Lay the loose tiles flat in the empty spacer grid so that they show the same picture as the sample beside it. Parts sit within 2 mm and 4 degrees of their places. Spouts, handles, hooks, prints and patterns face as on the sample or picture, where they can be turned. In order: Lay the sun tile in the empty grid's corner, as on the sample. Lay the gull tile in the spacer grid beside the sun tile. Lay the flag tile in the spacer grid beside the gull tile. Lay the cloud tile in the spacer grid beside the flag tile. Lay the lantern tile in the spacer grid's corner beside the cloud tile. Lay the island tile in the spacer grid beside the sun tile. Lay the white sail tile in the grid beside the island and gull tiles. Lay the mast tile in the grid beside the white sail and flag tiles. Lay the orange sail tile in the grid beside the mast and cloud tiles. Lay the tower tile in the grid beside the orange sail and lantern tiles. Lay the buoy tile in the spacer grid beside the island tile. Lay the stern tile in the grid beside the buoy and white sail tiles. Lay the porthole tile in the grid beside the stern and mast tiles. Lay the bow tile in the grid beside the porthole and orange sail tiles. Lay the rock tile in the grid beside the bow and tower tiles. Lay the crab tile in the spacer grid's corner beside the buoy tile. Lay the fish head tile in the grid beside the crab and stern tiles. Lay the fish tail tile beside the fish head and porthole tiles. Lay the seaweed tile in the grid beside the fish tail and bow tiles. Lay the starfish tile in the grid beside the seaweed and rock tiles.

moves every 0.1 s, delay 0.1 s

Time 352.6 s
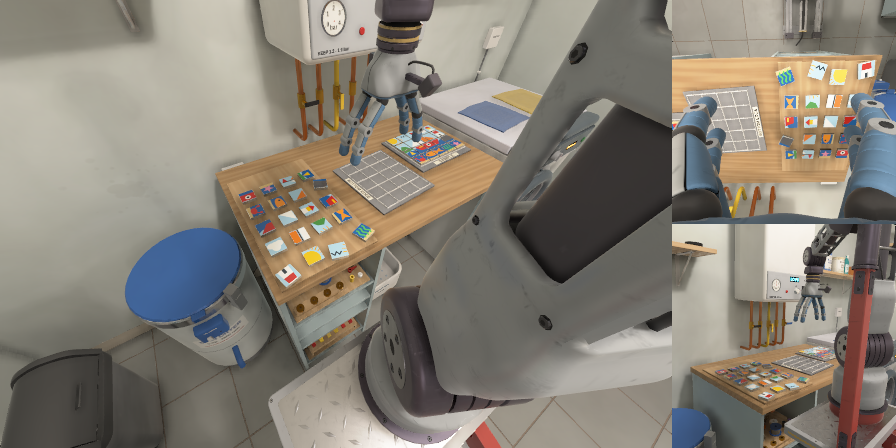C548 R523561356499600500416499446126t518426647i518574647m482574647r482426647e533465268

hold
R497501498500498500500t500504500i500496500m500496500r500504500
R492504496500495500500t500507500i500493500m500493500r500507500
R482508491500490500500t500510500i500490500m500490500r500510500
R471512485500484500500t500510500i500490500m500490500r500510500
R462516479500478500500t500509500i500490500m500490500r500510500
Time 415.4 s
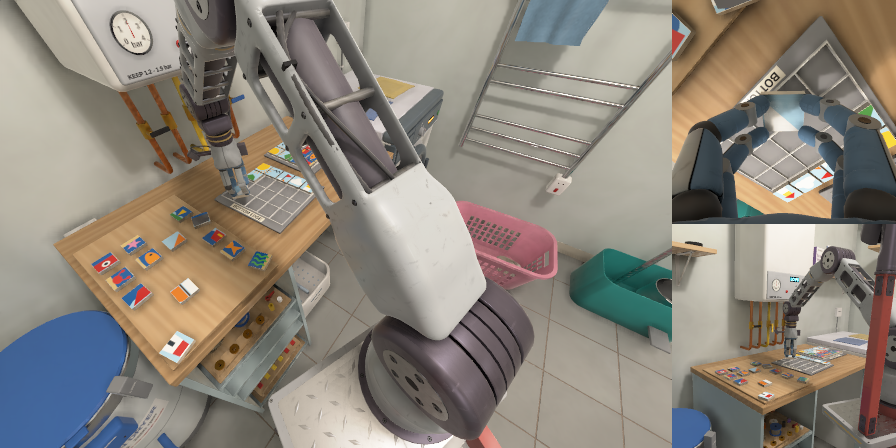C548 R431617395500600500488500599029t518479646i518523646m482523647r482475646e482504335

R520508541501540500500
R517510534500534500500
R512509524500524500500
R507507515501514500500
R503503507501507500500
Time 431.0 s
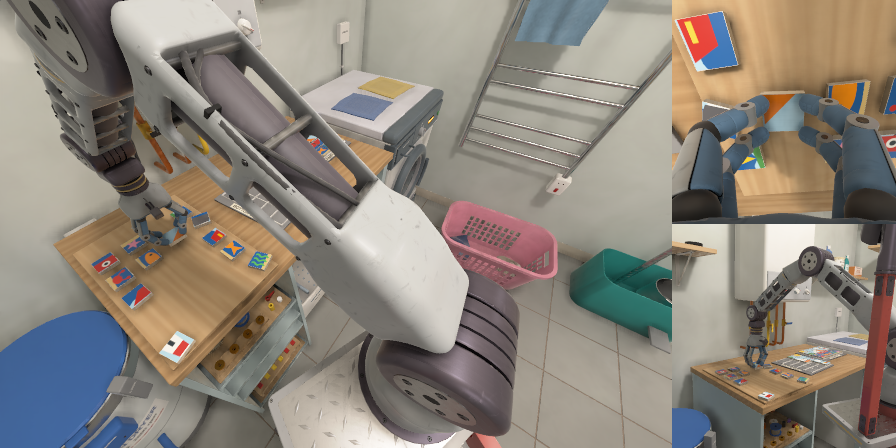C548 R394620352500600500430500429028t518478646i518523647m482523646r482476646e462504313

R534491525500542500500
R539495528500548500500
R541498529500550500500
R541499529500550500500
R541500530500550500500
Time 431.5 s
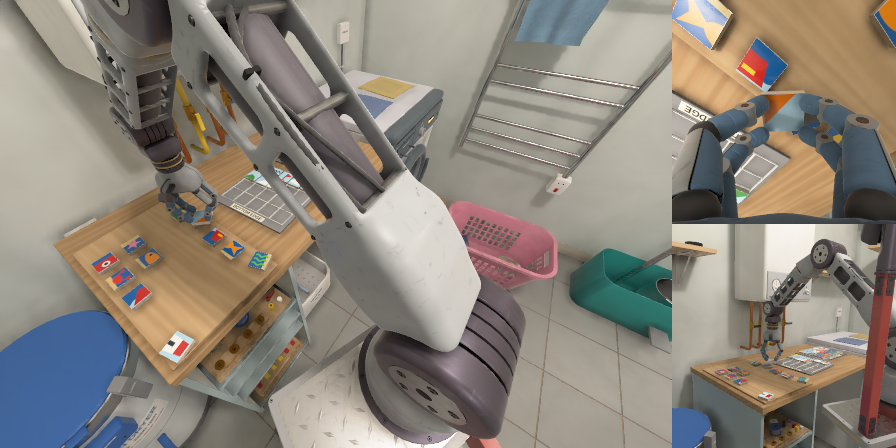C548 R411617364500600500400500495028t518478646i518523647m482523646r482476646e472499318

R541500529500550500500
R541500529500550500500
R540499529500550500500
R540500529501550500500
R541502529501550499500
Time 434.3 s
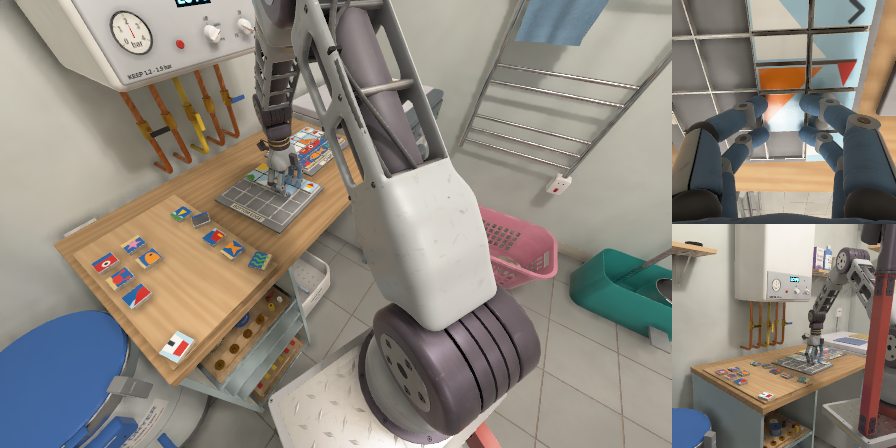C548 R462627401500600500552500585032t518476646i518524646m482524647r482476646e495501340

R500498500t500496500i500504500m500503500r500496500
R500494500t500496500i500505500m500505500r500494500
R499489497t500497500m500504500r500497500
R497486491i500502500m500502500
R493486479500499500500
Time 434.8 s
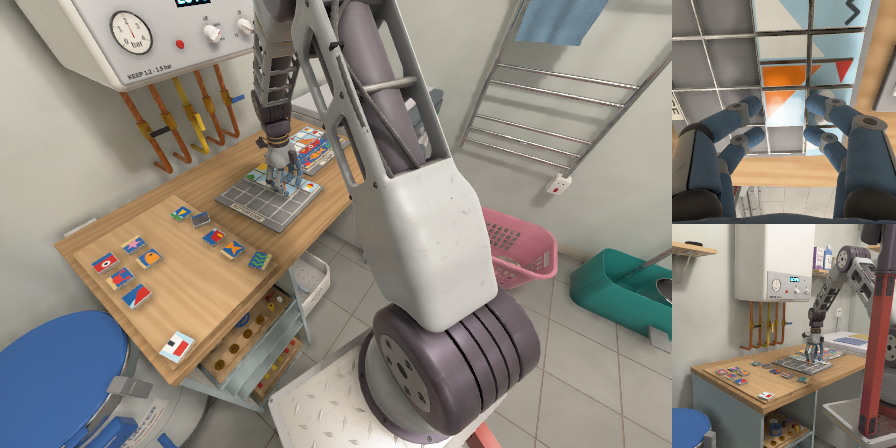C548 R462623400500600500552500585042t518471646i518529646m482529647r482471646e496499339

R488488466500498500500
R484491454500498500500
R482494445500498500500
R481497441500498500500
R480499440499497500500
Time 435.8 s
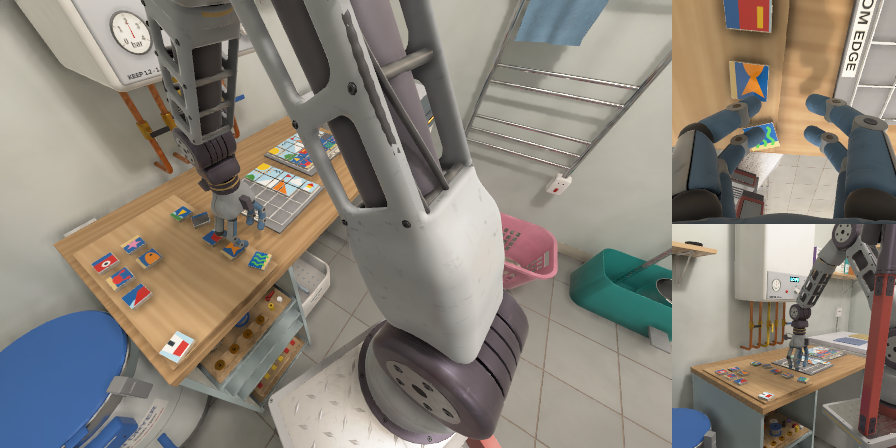C548 R442618341500600501545499589043t518471646i518529646m482529647r482471646e488481305

R480500441499498500500
R480500441499498500500
R480501440499498500500
R480502440500497500500
R479504440500497501500
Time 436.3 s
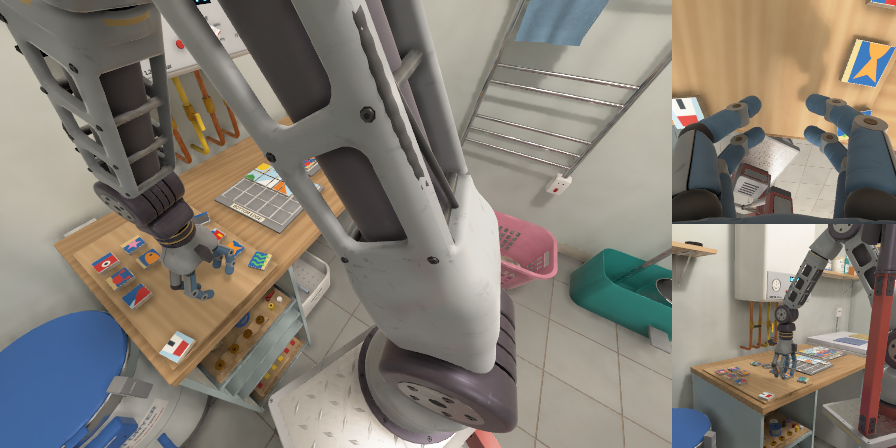C548 R433619311501600500541499591043t518471646i518529646m482529647r482471646e484479292

R481506443499498501500
R483507450499498500500
R487507461
R491507474499499500500
R495505486
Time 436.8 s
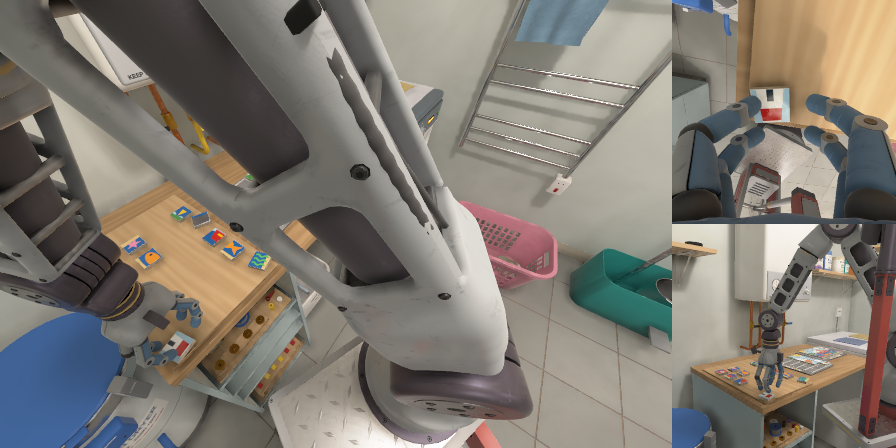C548 R424622284501600501538499593043t518471646i518529646m482529647r482471646e476482277

hold
hold
hold
R500506500
R500511500t500501500i500499500m500498500r500501500
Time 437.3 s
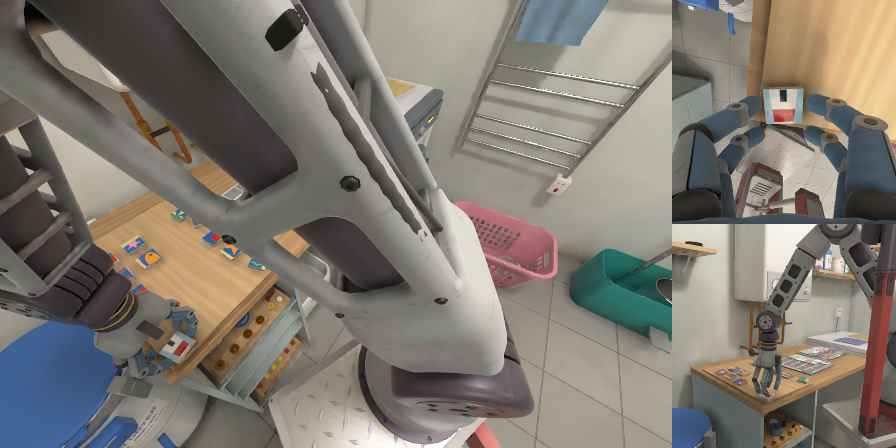C548 R424623283500600500537500593043t518471646i518529646m482529647r482471646e476482277

R500511500i500497500m500496499r500503500
R500508501t500506499i500491498m500491498r500508498
Rt500502500i500498500m500499500r500501500
R500501500t500504499i500495499m500495499r500505499
Rt500500501i500501501m500501501r500499501
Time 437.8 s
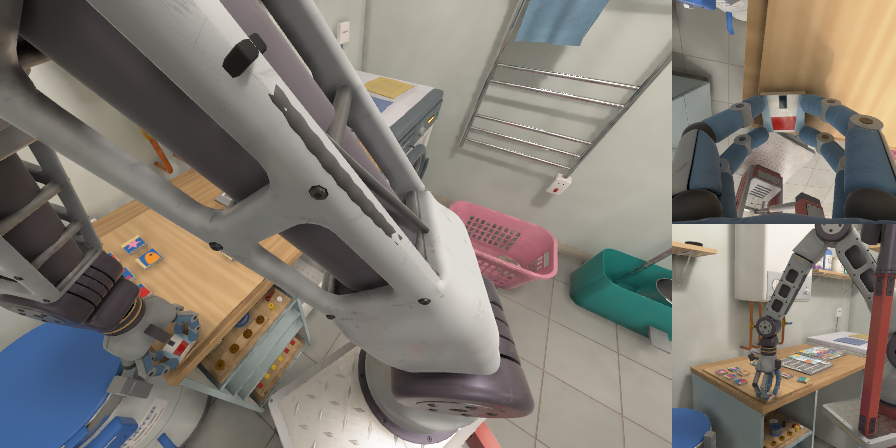C548 R424627283500600500537500593034t518474646i518524646m482524646r482475646e472484277

Rt500503501i500497501m500497501r500503501
Rt500503501i500497501m500502501r500503501
R500501500t500505500i500496500
Rt500506500i500499500r500505500
Rt500502499i500496499m500496499r500503499
Rt500505498i500489497m500489497r500510497
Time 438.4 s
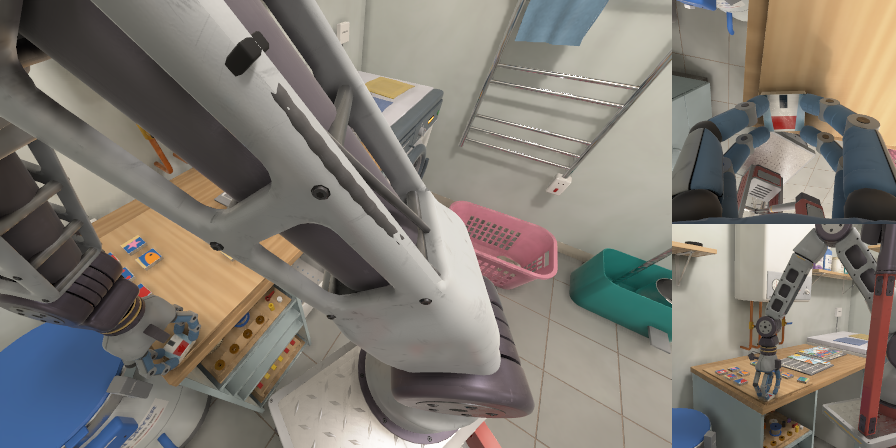C548 R424627283500600500537500593029t518479647i518524647m482524647r482477647e473484277

Rt500509496i500483494m500483494r500516494
Rt500511496i500481494m500482494r500518494
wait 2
R500496500
R501491501
R503484506500498500500
R506481514500495500500
R511483526500490500500
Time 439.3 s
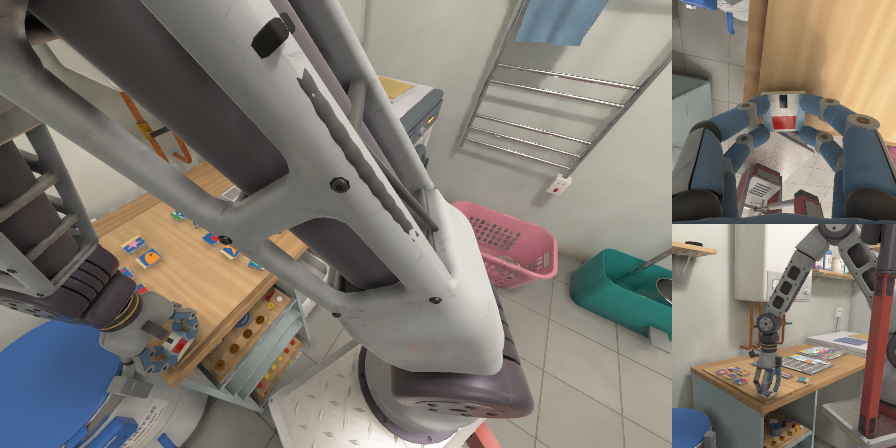C548 R425622285500600500535500594028t518479646i518523647m482524647r482476647e478481278

R517487539500486500500
R521491549500483500500
R524495554500481500500
R525498557500479500500
R525499558501479499500
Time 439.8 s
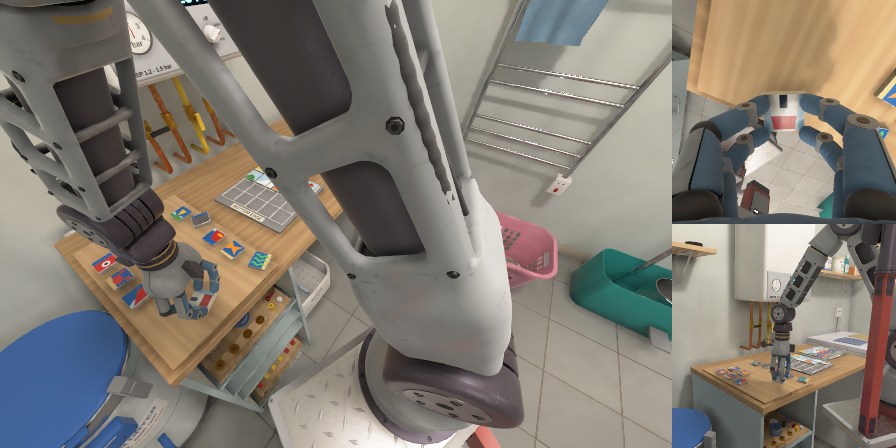C548 R435617309500600499506501600028t518479646i518523647m482524647r482476647e487478291

R525500557501479499500
R525500557501479500500
R526500557500479500500
R526500557500479499500
R525500557501479499500
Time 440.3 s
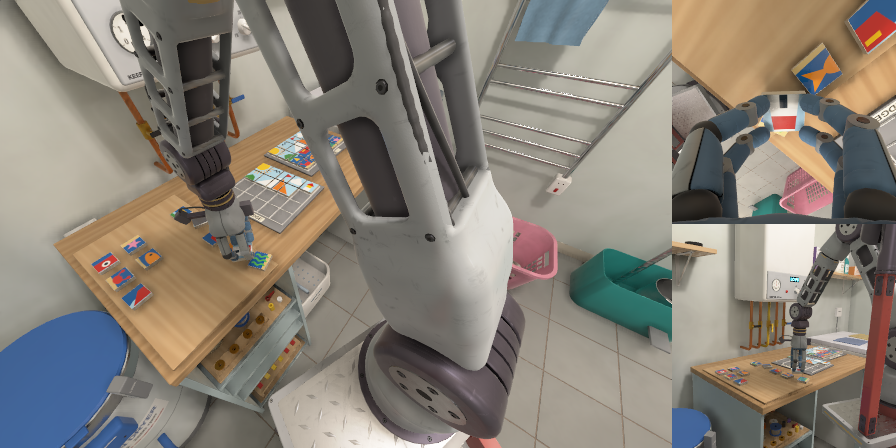C548 R449617340500600499467501595028t518479646i518523647m482524647r482476647e493479306

R525500557501479500500
R525501557501479500500
R525502557501479499500
R525504557501479499500
R525506556500479500500
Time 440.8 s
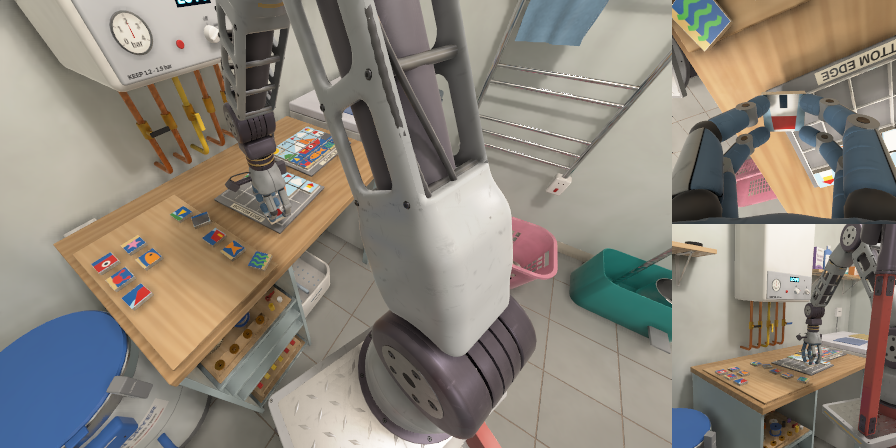C548 R461617368500600500436500577028t518479646i518523647m482524647r482476647e498484319

R523508551500481500500
R519509543501484500500
R513509530501489499500
R508507518501493499500
R503503508
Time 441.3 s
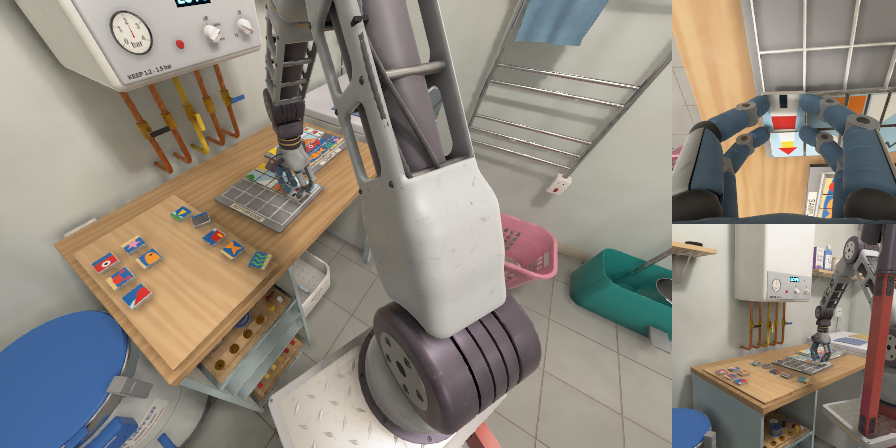C548 R472622394500600500415500553028t518479646i518523647m482524647r482476647e502493335

R501501503
R500500500
hold
hold
hold
R500505500
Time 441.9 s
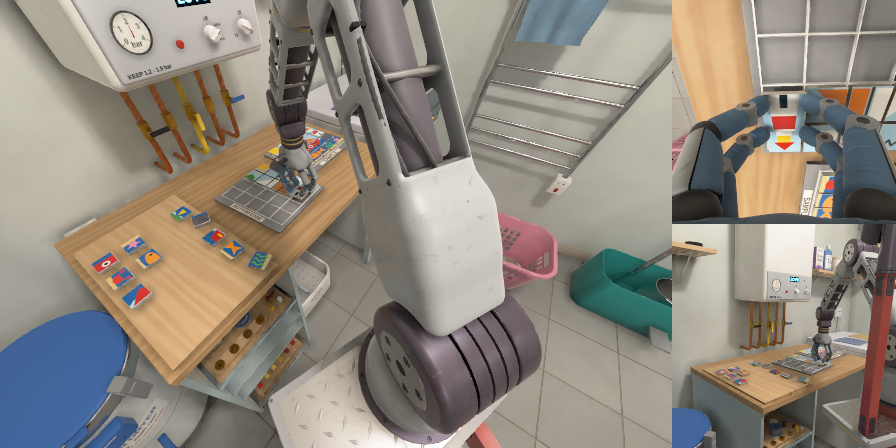C548 R472622396500600500414500551028t518479646i518523647m482524647r482476647e502493335

R500510500500501500500
R500511500
R500507500
R500504500
hold
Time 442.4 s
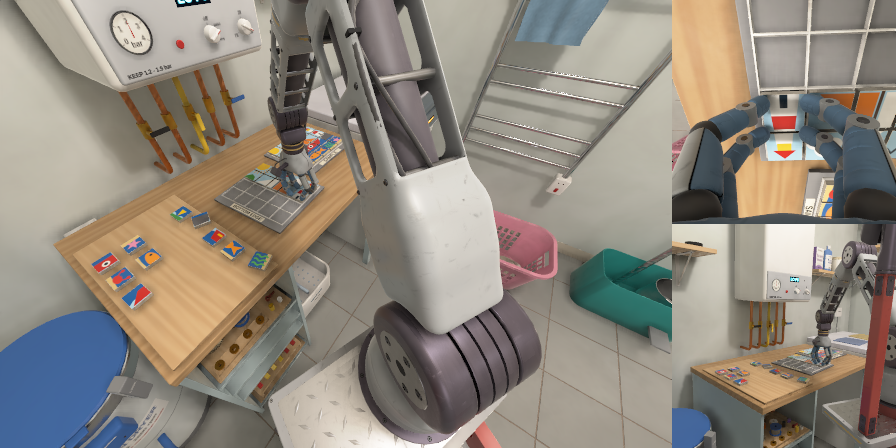C548 R472626396500600500415500552028t518479646i518523647m482524647r482476647e501495337

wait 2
Rt500509497i500483495m500484495r500516495
Rt500504498i500491497m500491497r500509497
Rt500498500i500499499m500499499r500501499
Rt500495500i500502500m500502500r500498500
Ri500503500
hold
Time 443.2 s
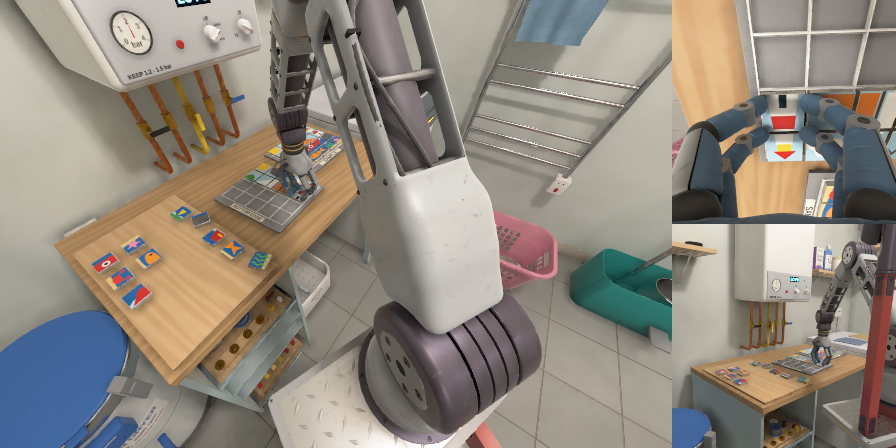C548 R472626396500600500415500552031t518476646i518524646m482524646r482476646e501495337

R500498500t500497500i500503500m500503500r500497500
R500495500t500497500i500504500m500504500r500496500
R497491496t500497500
R493489490
R484489480
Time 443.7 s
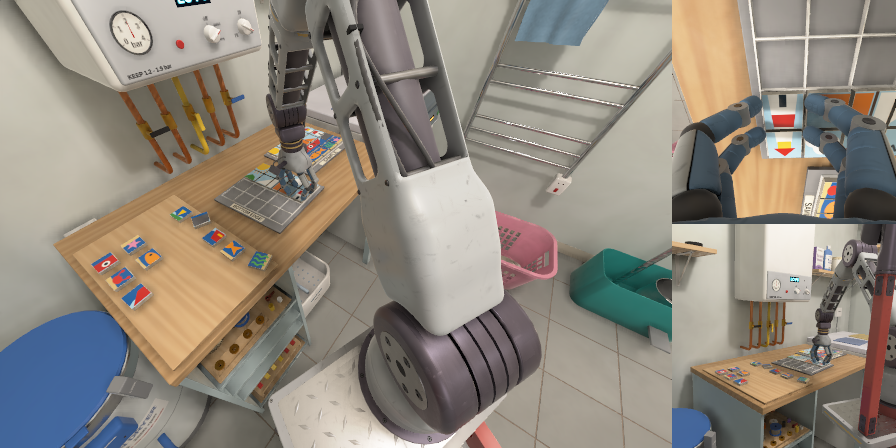C548 R471624395500600500415500552041t518471646i518529647m482528646r482472647e501494336

R473491468
R462494460
R454496458499501500500
R449499462
R447501467500501501500
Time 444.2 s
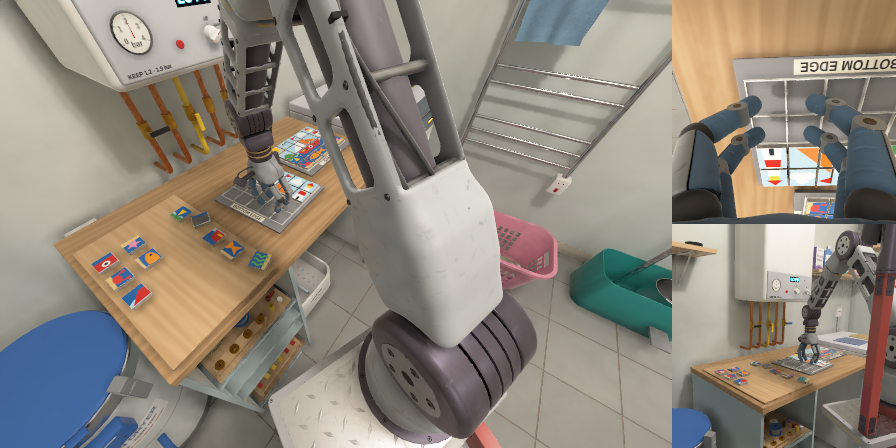C548 R450620374501600500415501553042t518471646i518529647m482529646r482471647e491489323

R445502475
R444502482
R443503489
R441503496500501500500
R439503504
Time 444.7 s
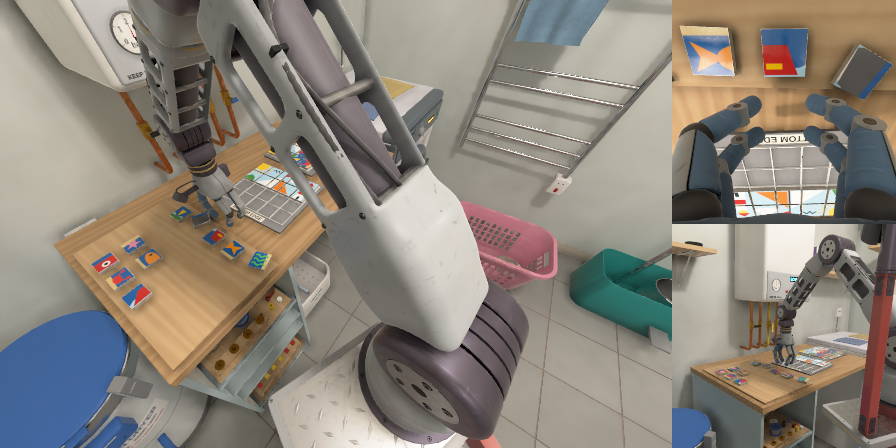C548 R422621365500600500415500553042t518471646i518529647m482529646r482471647e478495319

R437504511
R440505517500501501500
R446505520501501501500
R457504518503500500500
R470504513503500500500
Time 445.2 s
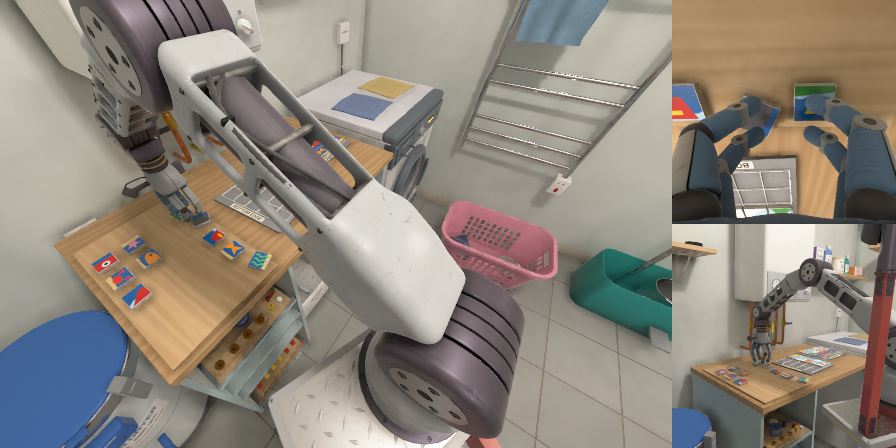C548 R389624373501600502416500555042t518471646i518529647m482529646r482471647e457519324

R484502508503500501500
R494501504
hold
R500500500500500500500
hold
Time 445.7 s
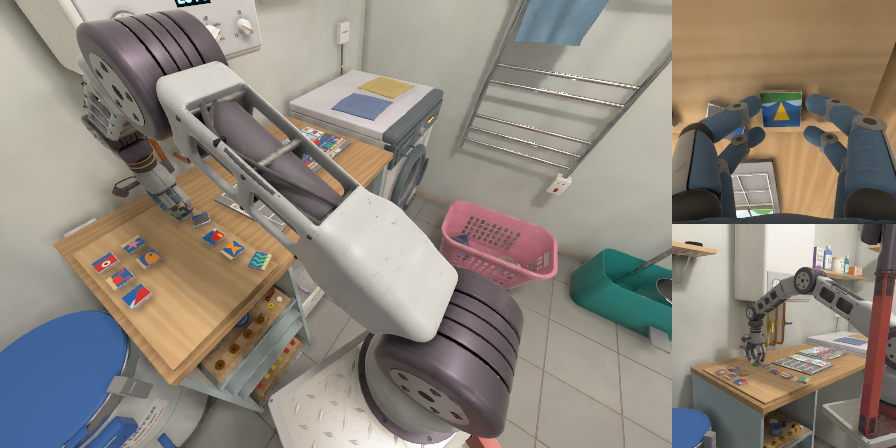C548 R385624375501600504416498555042t518471646i518529647m482529646r482471647e455523324

hold
R502503501499501500500
R503506501498501501500t500501500i500498500m500498500r500502500
R502507501497500501500t500502499i500496499m500496499r500504499
R501506500497500500500t500506499i500490498m500491498r500510498
R501505500t500501500i500499500m500499500r500501500
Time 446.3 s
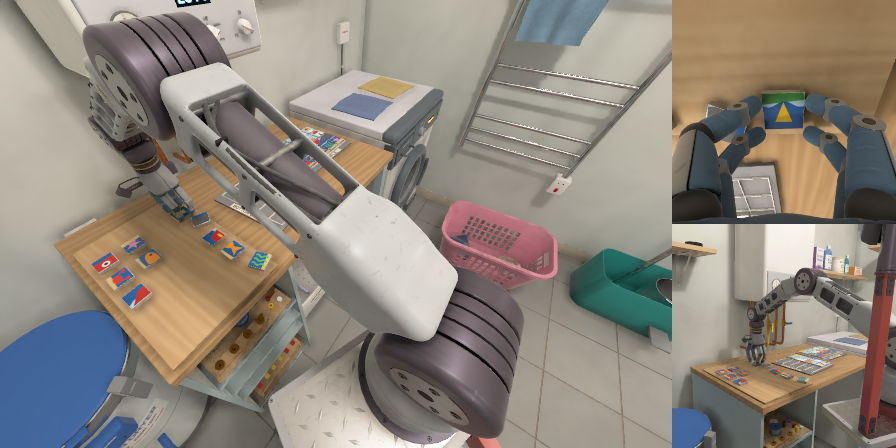C548 R385626375500600501417500555039t518472646i518527646m482527646r482473646e455524326

Rt500503500i500495499m500495499r500505499
Rt500499501i500502501m500502501r500498501
Rt500503501m500502501
Rt500504501
Rt500505500
Rt500506500
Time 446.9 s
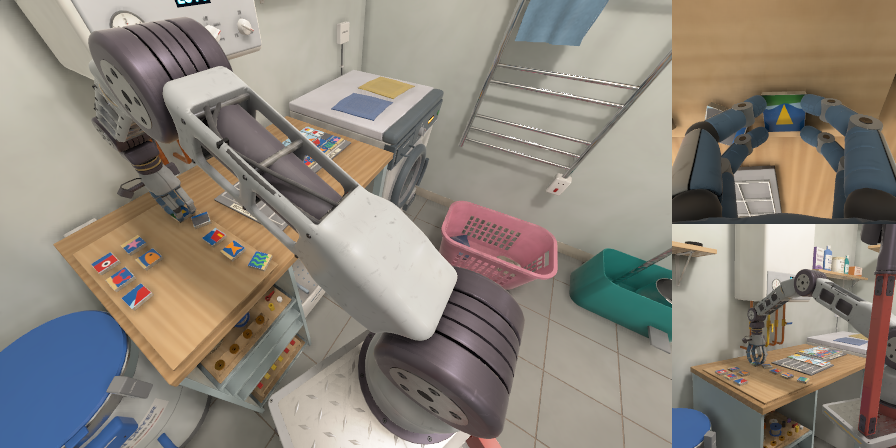C548 R385627375500600500417500555032t518477647i518525646m482525646r482474647e455525326

Rt500505498i500494499m500493498r500507498
Rt500508497i500487497m500486496r500514496
Rt500511495i500481494m500481494r500519494
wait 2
R500497500501500500500
R500494500502501500500
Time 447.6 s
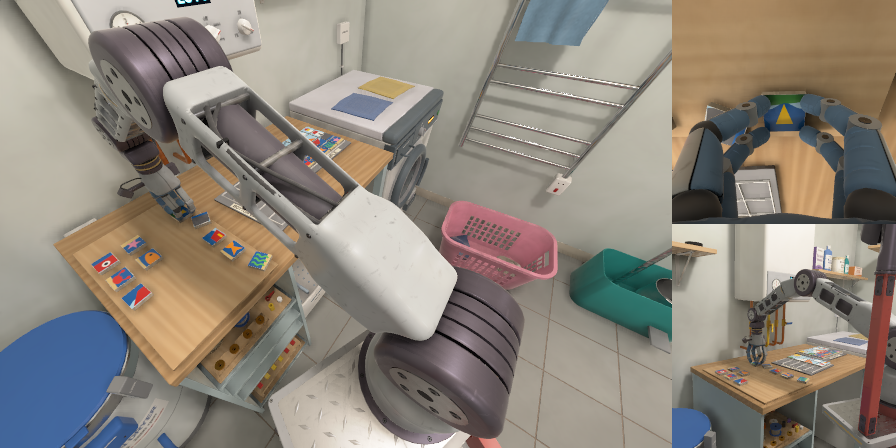C548 R386627375500600500417500555029t518480646i518524646m482524646r482477646e455524326

R504492499503505500500
R510493497503510500500
R520492495501520500500
R528494495498530501500
R534495496497538502500
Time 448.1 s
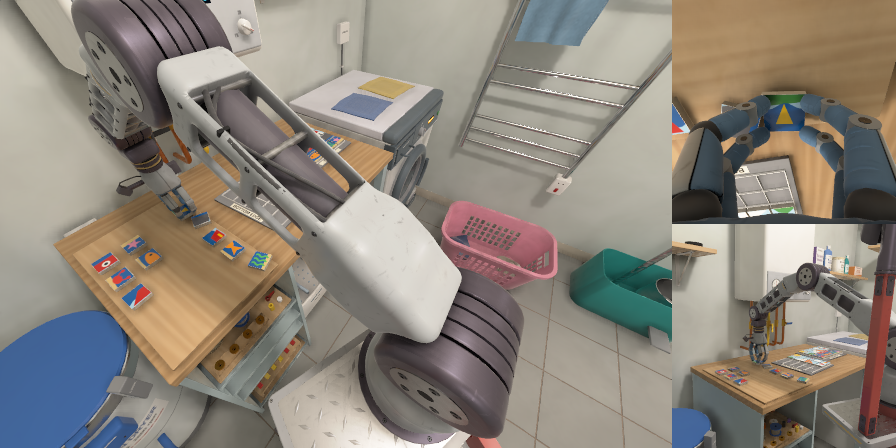C548 R392623374501600503432498573029t518480646i518524646m482524646r482477646e460515324

R536497497498543501500
R534499500499545500500
R531500503499545500500
R529500507500546500500
R526500509500546500500
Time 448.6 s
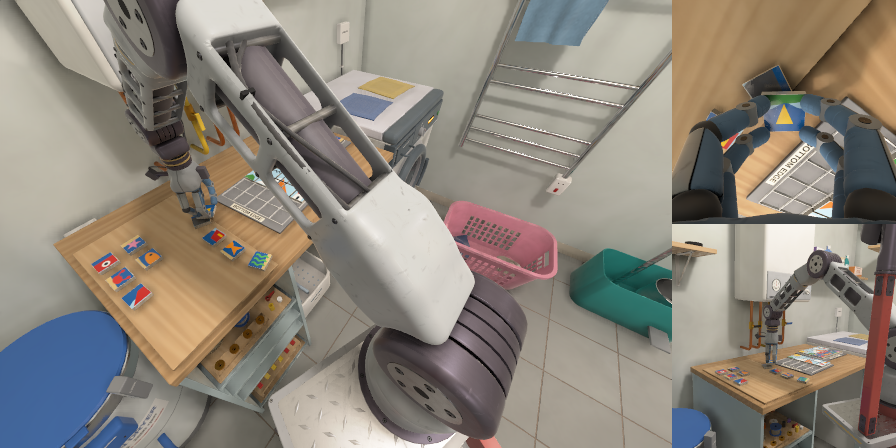C548 R408622373500600500498500600029t518480646i518524646m482524646r482477646e468506324

R522500513500545500500
R519499516500545500500
R516499520501545500500
R513500523501545500500
R511501527500546500500
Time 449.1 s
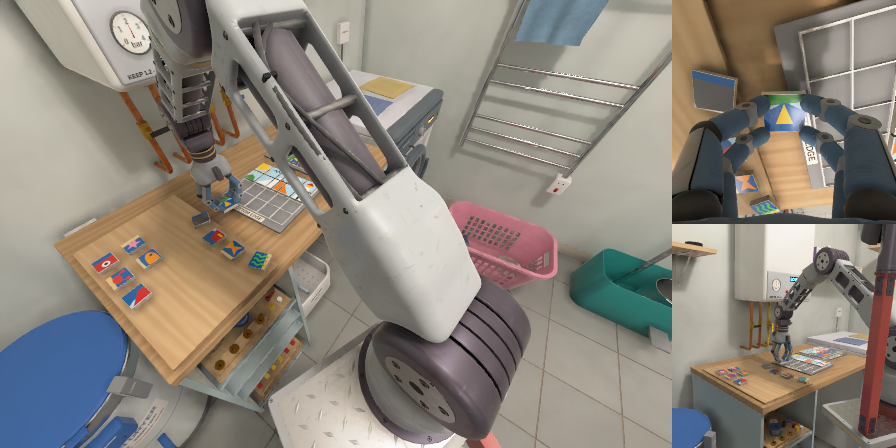C548 R420622381500600500575500567029t518480646i518524646m482524646r482477646e474504328

R508501530500546500500
R504501533501545500500
R501501535501544500500
R499502535500541500500
R498502532500535500500
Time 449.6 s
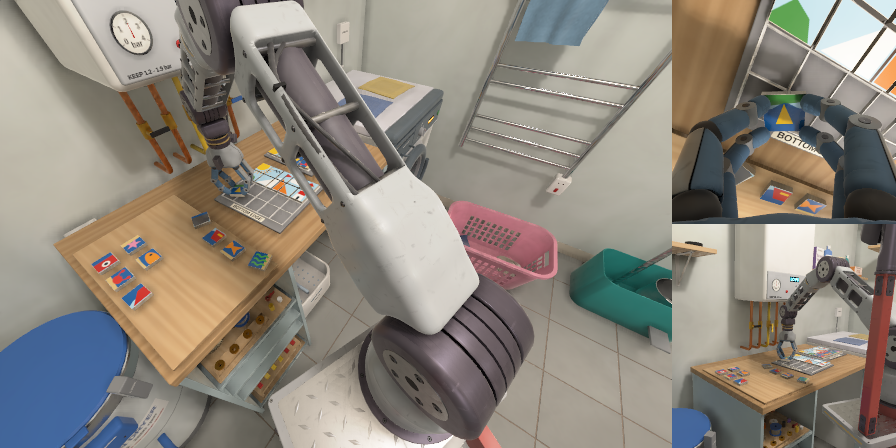C548 R423623400500600500598500480029t518480646i518524646m482524646r482477646e476514339

R497502523501525500500
R498501514501515500500
R499500507500507500500
hold
hold
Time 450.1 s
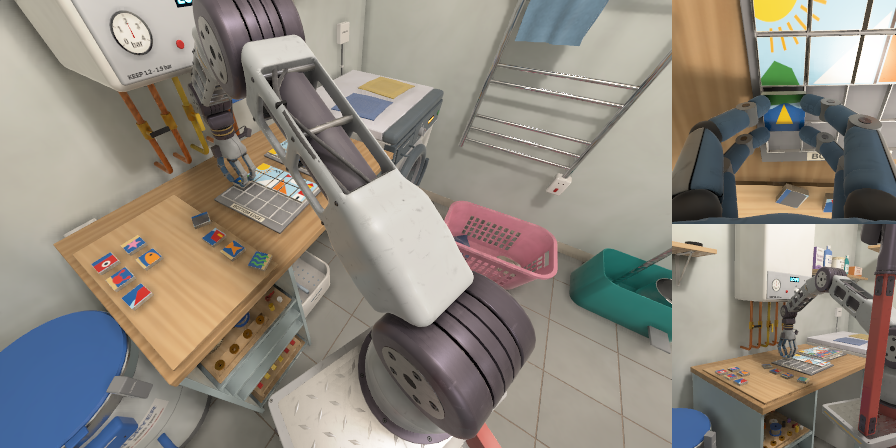C548 R422624409500600500586499448029t518480646i518524646m482524646r482477646e475520343

hold
R500503500
R500506500500499500500
R500508500
R500507500
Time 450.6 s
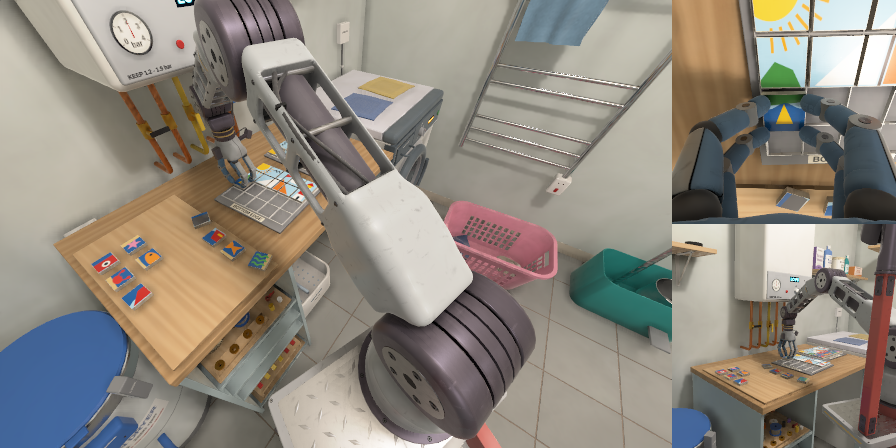C548 R422626409500600500586500449029t518480646i518524646m482524646r482477646e475521344

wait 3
Rt500511496
Rt500508497i500487496m500487496r500513496
Rt500500499i500495499m500495499r500505499
Rt500496500i500501500m500501500r500499500
Rt500495500i500502500m500502500r500498500
Rt500495501
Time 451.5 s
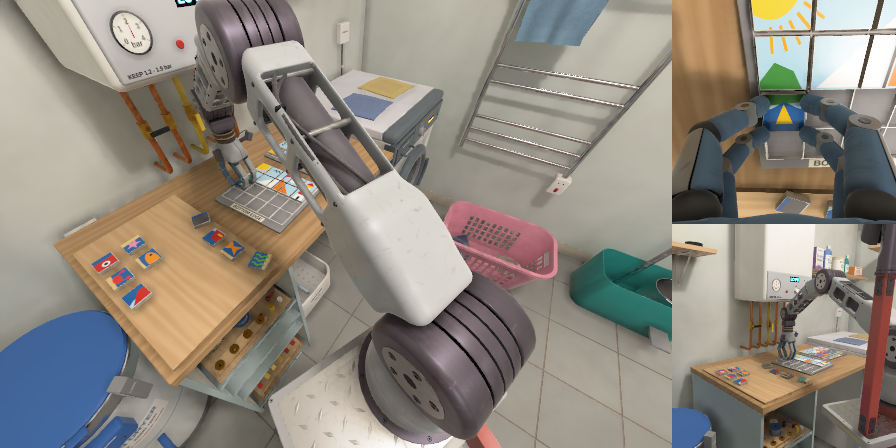C548 R422627409500600500586500449030t518478646i518524646m482524646r482476646e475521344

Rm500502500r500498500
R500497500t500496500i500504500m500504500r500496500
R501493499500499500500
R506492494500496500500
R514493486500491500500t500499500
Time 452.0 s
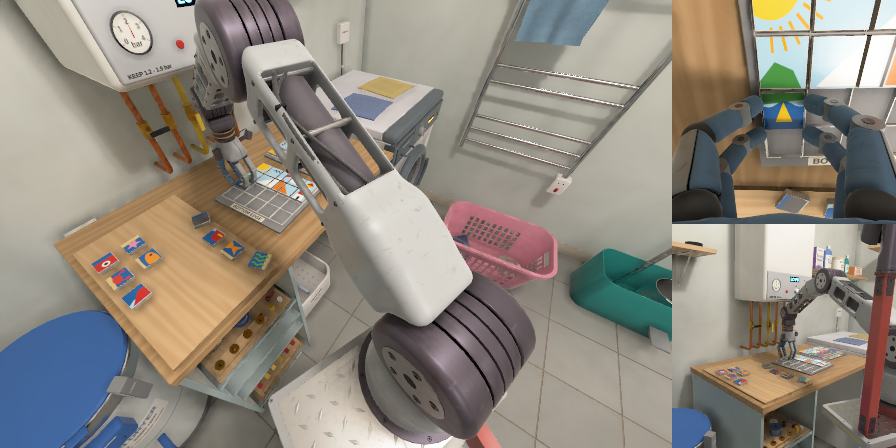C548 R423625409500600500587500450041t518471646i518528646m482528646r482472646e476519343

R525493474500482500500
R532493463500473500500
R531493453500466500500
R525494447500462500500
R513494446499461500500
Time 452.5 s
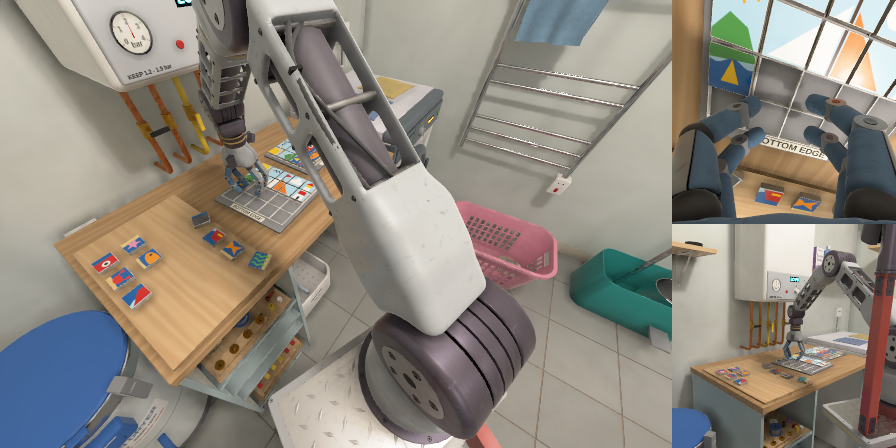C548 R437621390500600501600500494042t518471646i518529646m482529646r482471646e484498330

R499496448499460499500
R483499449499460499500
R471500451499461499500
R462504457499464500500
R459506464500469500500
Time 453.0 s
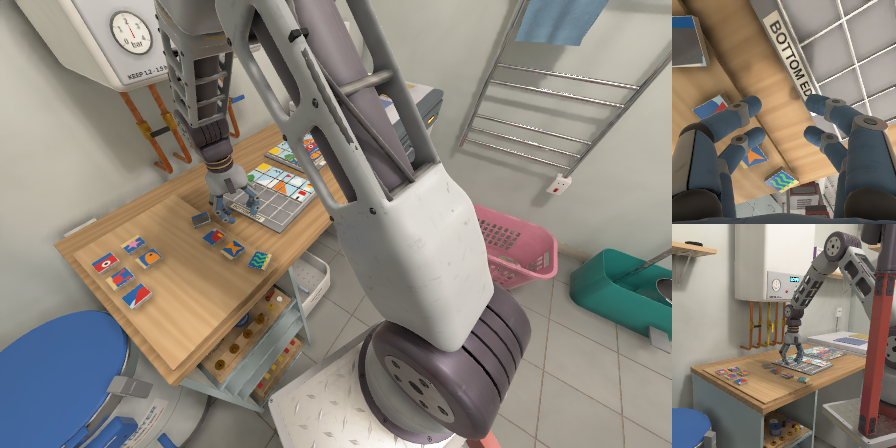C548 R433620365500600500581500558042t518471646i518529646m482529646r482471646e482492319

R466507475500479500500
R477506484499487500500
R489504493
hold
hold
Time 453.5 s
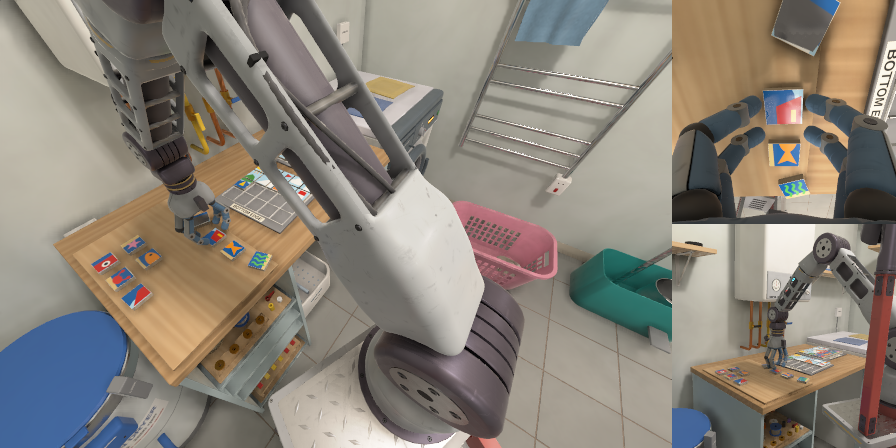C548 R417623352500600500556500583042t518471646i518529646m482529646r482471646e473495313

R501505500500499500500
R502510500t500501500i500499500m500499500r500501500
R501511500t500502500i500497500m500497500r500503500
R501508500t500506499i500491498m500491498r500509498
R500504500t500500501i500500501m500499500r500500501
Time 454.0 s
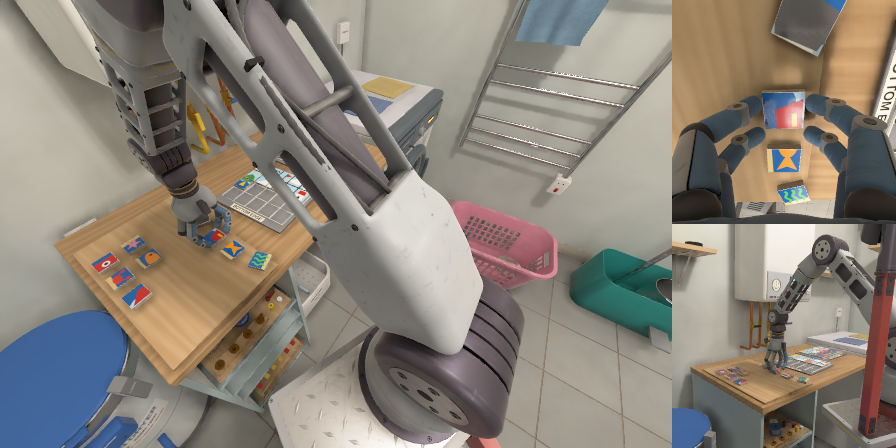C548 R418627352501600500555500584039t518472646i518528646m482528646r482473646e471497314

Rt500500501i500501500r500499500
Rt500500501i500502501m500502501r500498501
Rt500505499
Rt500506499
Rt500506500
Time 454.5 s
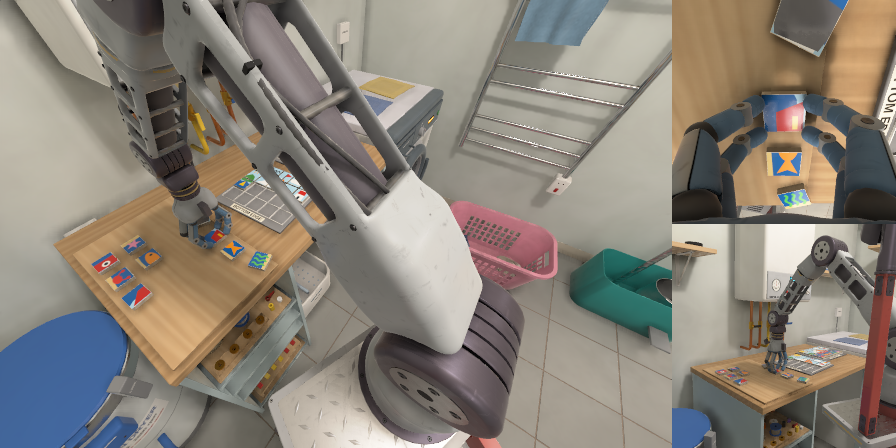C548 R418627352500600500555500584035t518476647i518527647m482526647r482474646e471497314

Rt500505500r500499500
R500501500t500501500i500497500m500497500r500503500
Rt500505498i500490498m500489498r500510498
Rt500509496i500483495m500483495r500517495
Rt500511496i500482494m500482494r500517494
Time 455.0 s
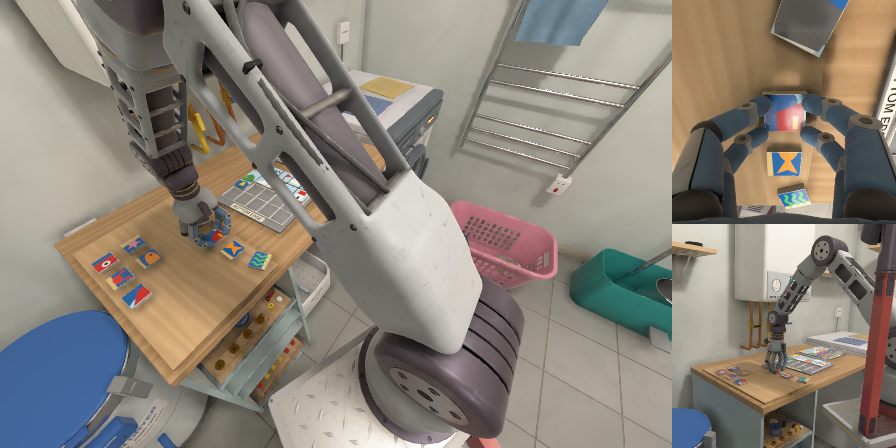C548 R418627352500600500555500584029t518480646i518524646m482524647r482477646e471497314

R500501500
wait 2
R500496500
R500490501
R502484506
R505481514
R509483527500499500500
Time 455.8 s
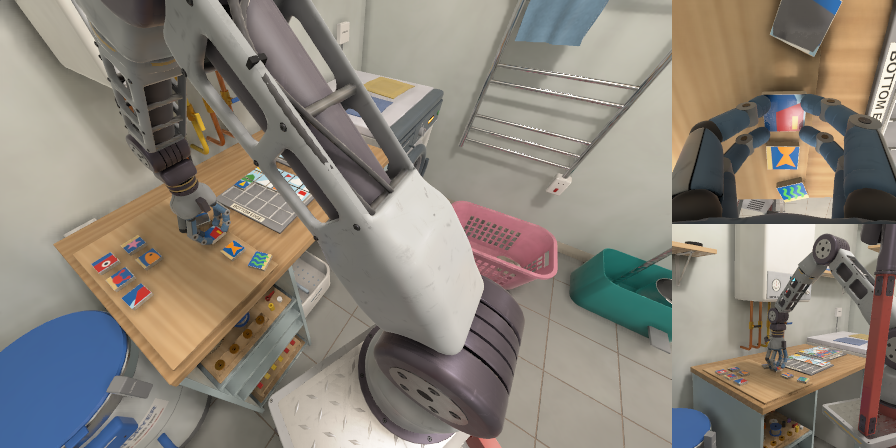C548 R419622354500600500555500584029t518480646i518524646m482524647r482477646e474494314

R513487539
R516492549500499500500
R518497555500498500500
R519502558
R519505557500499500500
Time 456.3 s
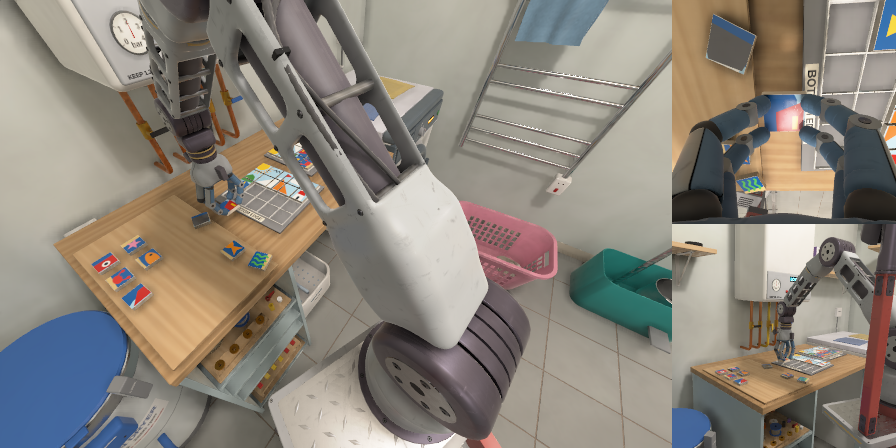C548 R426617379500600499553500585029t518480646i518524646m482524647r482477646e480499327

R517508552501499500500
R514510544501499500500
R510509531
R506507519500499500500
R502503508
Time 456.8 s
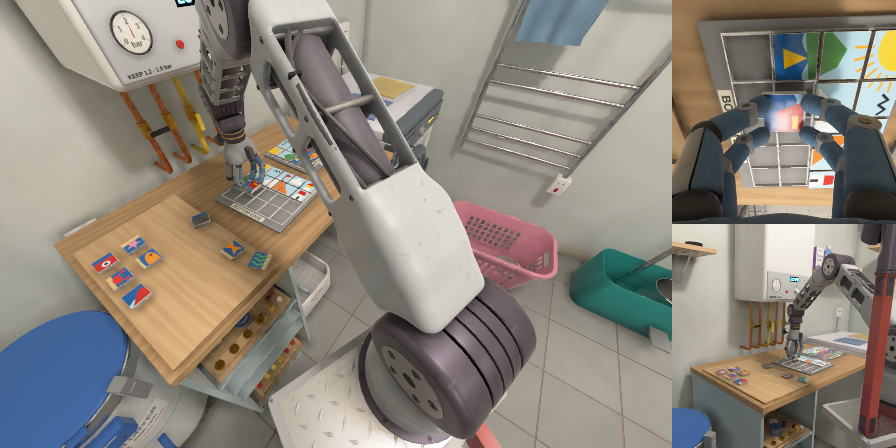C548 R434622402500600499551500586029t518480646i518524646m482524647r482477646e482509339

R501501502501500500500
hold
hold
R500505500
R500510500500499500500
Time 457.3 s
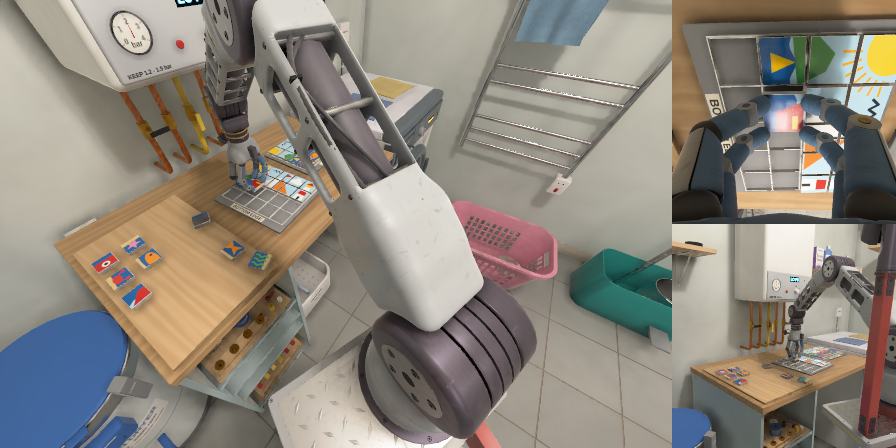C548 R434622403500600500551500586029t518480646i518524646m482524647r482477646e482509339

R499511500
R499508500
R500505500
hold
hold
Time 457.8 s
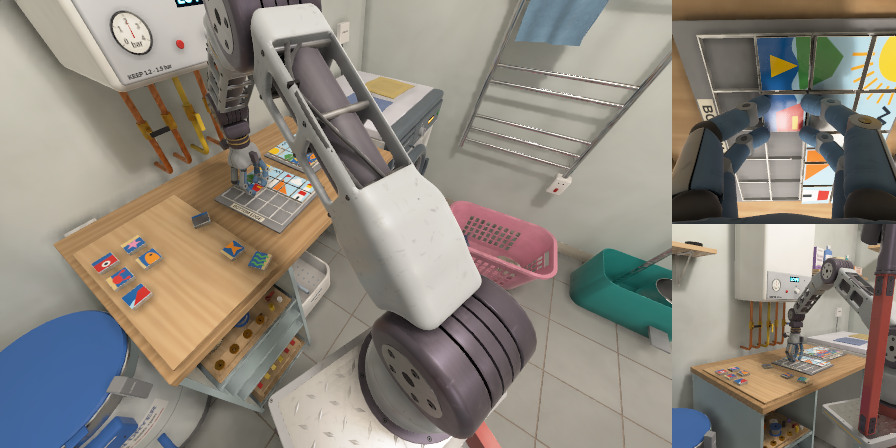C548 R434627403500600500550500586029t518480646i518524646m482524647r482477646e481511341

hold
Rt500510497i500484495m500484495r500515495
Rt500504499i500491498m500491498r500508498
Rt500497500i500498500m500499500r500501500
Rt500495500i500501500m500502500r500498500
Rt500494500i500502500
Rt500496500r500498500
R500498499t500497500i500503500m500503500r500497500
R500494500t500497500i500504500m500504500r500496500
